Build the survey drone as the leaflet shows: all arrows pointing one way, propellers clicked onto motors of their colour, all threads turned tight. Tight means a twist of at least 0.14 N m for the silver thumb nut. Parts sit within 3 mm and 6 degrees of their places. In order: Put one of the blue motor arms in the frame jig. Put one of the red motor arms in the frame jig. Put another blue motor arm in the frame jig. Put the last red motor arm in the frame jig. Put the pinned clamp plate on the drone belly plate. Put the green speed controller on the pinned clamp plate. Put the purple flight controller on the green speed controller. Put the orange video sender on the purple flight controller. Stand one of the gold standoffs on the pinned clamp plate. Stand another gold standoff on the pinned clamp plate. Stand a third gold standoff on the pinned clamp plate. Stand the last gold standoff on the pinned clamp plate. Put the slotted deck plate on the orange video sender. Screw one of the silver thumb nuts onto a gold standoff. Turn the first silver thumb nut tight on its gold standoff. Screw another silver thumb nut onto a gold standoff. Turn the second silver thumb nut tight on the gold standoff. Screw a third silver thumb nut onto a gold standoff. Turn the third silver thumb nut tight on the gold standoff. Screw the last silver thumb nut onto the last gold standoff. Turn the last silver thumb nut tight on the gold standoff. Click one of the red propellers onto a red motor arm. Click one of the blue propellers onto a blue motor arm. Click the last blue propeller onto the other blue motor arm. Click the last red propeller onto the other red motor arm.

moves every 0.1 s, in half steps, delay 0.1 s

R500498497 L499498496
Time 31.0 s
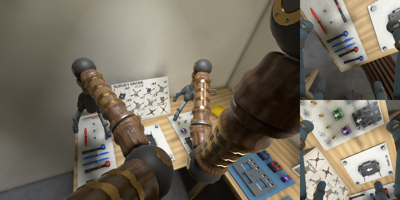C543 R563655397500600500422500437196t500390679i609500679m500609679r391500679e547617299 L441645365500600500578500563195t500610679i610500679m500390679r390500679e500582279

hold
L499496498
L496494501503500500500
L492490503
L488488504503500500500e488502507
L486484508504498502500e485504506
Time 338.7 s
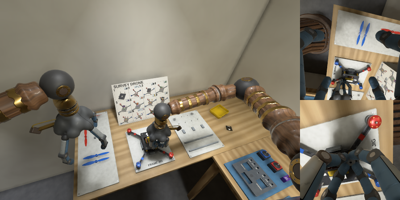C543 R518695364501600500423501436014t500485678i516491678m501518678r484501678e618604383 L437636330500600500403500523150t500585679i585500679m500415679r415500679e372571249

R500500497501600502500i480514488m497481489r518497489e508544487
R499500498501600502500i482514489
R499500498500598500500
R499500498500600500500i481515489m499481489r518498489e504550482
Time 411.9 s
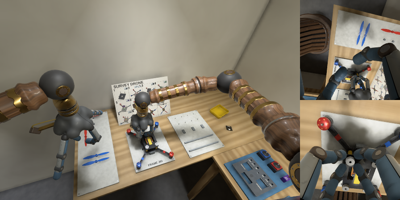C543 R495695382500600500596500474030t500476678i525500679m500525679r475499678e596595387 L437636330500600500403500523024t500522663i645500659m500478663r354500658e372571249

hold
hold
hold
R503498498500496500500t500504501i494500500m500494500r504501501
R503498498500494500500
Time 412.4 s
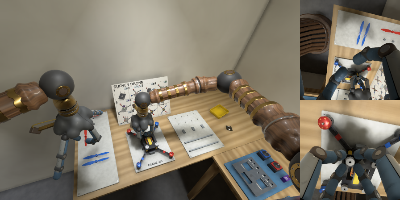C543 R495695382500600500597500475028t500476679i524500679m500524679r476500679e596595387 L437636330500600500403500523024t500522663i645500659m500478663r354500658e372571249

Rt500505500m500494499r504500500
Rt500506499i494500499m500494499r506500499
R503498500500502500500t500506500i494500500m500494500r506500500
R502498499500504500500t500501500i499500500m500499500
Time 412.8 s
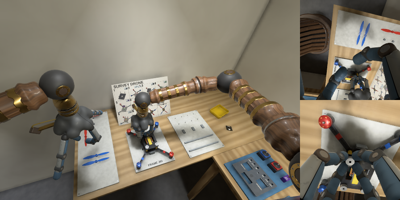C543 R496695382501600500597500475017t500482680i519500680m500519680r481500679e596595387 L437636330500600500403500523024t500522663i645500659m500478663r354500658e372571249

Rt500502499i497500498m500497498r502500499
R503500498500508500500t500505497i492500495m500492495r506500496
R503500500500542500500t500508495i487500493m500487493r510500493e502508499
R502498499501578502500m500488494
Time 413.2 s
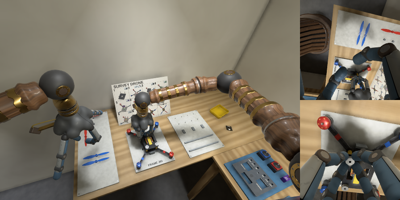C543 R496695382501600500592499461016t500482679i518499679m500518679r482501679e596596387 L437636330500600500403500523024t500522663i645500659m500478663r354500658e372571249

R502498499501594502500t500508496i488501494m499488494e503518498
R502498499500596500500t500508496m499487493r510498494
R502498499500596500500r510498495
R502498499500596500500i488502494e504524495
